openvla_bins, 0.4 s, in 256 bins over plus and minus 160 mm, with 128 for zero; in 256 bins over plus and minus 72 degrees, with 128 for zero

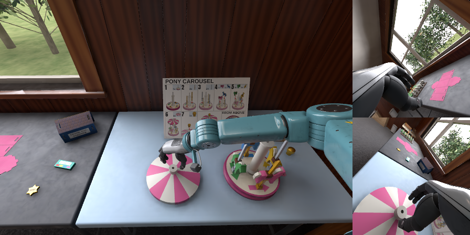R -12 171 614, 0 75 66, -90 -29 33, 54, tips 15 12 125, 21 81 125, 4 81 125. L -572 259 283, -50 30 81, 59 81 6, 38, tips 15 -20 125, 21 -74 126, 4 -74 126. Base. Head -22 41. Camera 638, 0 -75 -66

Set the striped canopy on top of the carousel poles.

127 148 146 128 128 128 143 128 128 128 128 128 128 128 128 128 128 128 128 128 128 128 101 128 128 128 128 128 128 128 128 128 128 128 128 128 128
